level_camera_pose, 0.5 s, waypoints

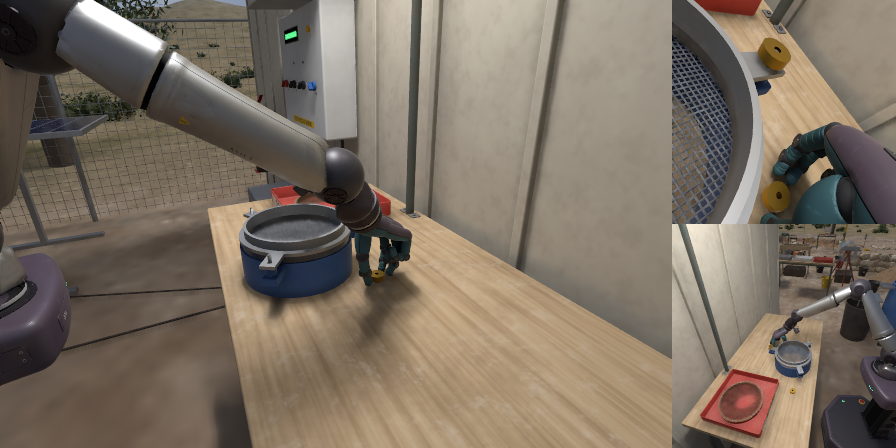R 59 345 592, 0 100 0, 68 0 74, 35, tips 15 22 124, 24 72 125, 6 72 125, -10 40 66, -21 39 59. Base. Camera 1162, -2 39 92, 100 4 0
R515586398500600500568500574035t500500500i500500500m500500500r500500500l500500500 B500500500

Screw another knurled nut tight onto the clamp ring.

R515586398500600500568500574022t500507500i500493500m500493500r500500499l500500499 B500499500
